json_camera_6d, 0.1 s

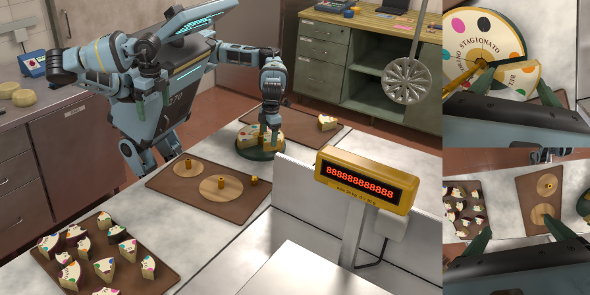R -215 -122 1374, 1 84 54, 53 -46 71, 110. L 193 -40 1734, 0 84 55, 32 52 -79, 85. Base. Camera 1003, -1 -84 -54
{"right": {"position": [-0.215, -0.122, 1.374], "rotation": [-0.851, -0.276, 0.447, 0.526, -0.463, 0.713], "gripper": 0.110}, "left": {"position": [0.193, -0.040, 1.734], "rotation": [0.947, -0.178, 0.267, 0.321, 0.516, -0.794], "gripper": 0.085}, "base": [0.000, 0.000, 0.000]}

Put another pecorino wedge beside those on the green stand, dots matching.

{"right": {"position": [-0.215, -0.122, 1.374], "rotation": [-0.851, -0.276, 0.447, 0.526, -0.463, 0.713], "gripper": 0.110}, "left": {"position": [0.193, -0.023, 1.745], "rotation": [0.947, -0.178, 0.267, 0.321, 0.515, -0.795], "gripper": 0.082}, "base": [0.000, 0.000, 0.000]}
